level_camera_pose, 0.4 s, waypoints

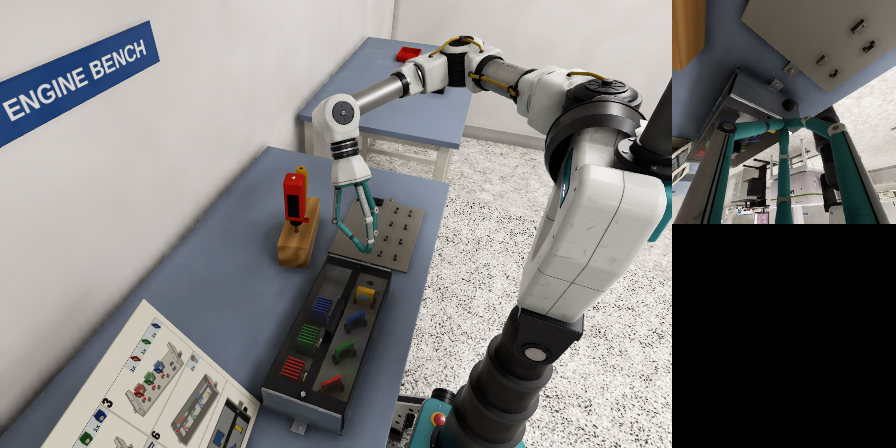R 79 646 658, 24 84 -48, 95 -31 -8, 2, tips 0 -6 199, 5 4 199, -8 4 199. Base. Camera 741, 1 66 75, 100 -2 0
R520661415524584452595469492002t500500500i500500500m500500500 B500500500

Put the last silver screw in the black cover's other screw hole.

R516663407524583450596472499000t499504499i491498497m511495496
